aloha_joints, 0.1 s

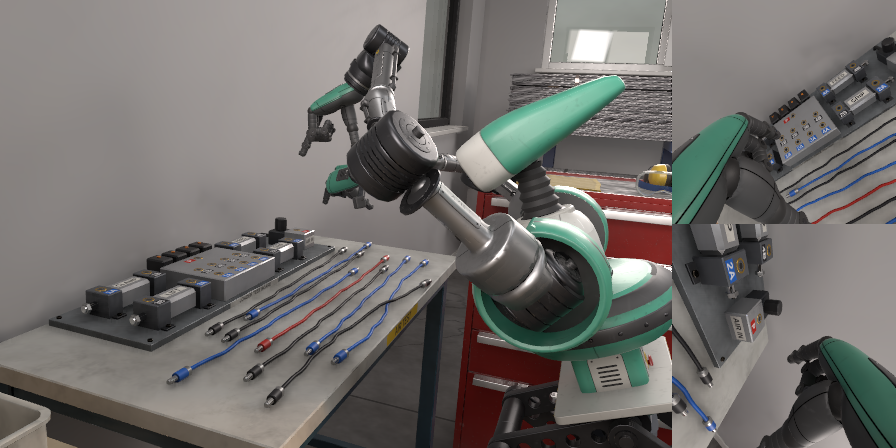R joints 140 47 -100 107 50 -101 28, 630 -283 142, 7 -77 -63, 100 8 1, 72, tips 15 -12 123, 16 105 124, 6 44 74, -10 40 66, -21 39 60. L joints 155 28 -81 88 94 -101 60, 535 52 300, 0 0 -100, -100 0 0, 72, tips 15 12 123, 16 -106 124, 6 -44 74, -10 -40 66, -21 -39 60. Torso joints 65. Base. Camera 76 1103 413, 38 -90 -21, -92 -40 5
[2.705, 0.486, -1.420, 1.529, 1.636, -1.762, 1.055, 0.75, 0.015, 0.012, 0.123, 0.016, -0.106, 0.124, 0.006, -0.044, 0.074, -0.010, -0.040, 0.066, -0.021, -0.039, 0.060, 2.442, 0.824, -1.749, 1.867, 0.865, -1.756, 0.492, 0.75, 0.015, -0.012, 0.123, 0.016, 0.105, 0.124, 0.006, 0.044, 0.074, -0.010, 0.040, 0.066, -0.021, 0.039, 0.060, 0.065, 0.000, 0.000, 0.000]

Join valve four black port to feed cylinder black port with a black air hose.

[2.704, 0.486, -1.420, 1.530, 1.636, -1.762, 1.055, 0.75, 0.015, 0.012, 0.123, 0.016, -0.106, 0.124, 0.006, -0.044, 0.074, -0.010, -0.040, 0.066, -0.021, -0.039, 0.060, 2.443, 0.819, -1.751, 1.867, 0.869, -1.795, 0.504, 0.75, 0.015, -0.012, 0.123, 0.016, 0.106, 0.124, 0.006, 0.044, 0.074, -0.010, 0.040, 0.066, -0.021, 0.039, 0.060, 0.065, 0.000, 0.000, 0.000]
